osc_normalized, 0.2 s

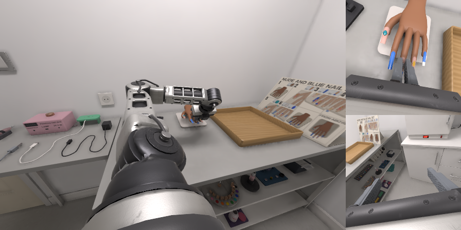R 379 -301 242, 76 49 -42, 55 -84 0, 110. L 315 621 84, 2 61 -79, 100 -4 0, 7. Base. Head 78 27. Camera 59 90 396, 19 87 -45, 98 -21 0

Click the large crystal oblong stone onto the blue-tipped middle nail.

[0.000, 0.000, 0.000, 0.000, 0.000, 0.000, -1.00, 0.000, 0.000, 0.000, 0.011, -0.001, -0.002, 0.61, 0.000, 0.000, 0.000, 0.000, 0.000]
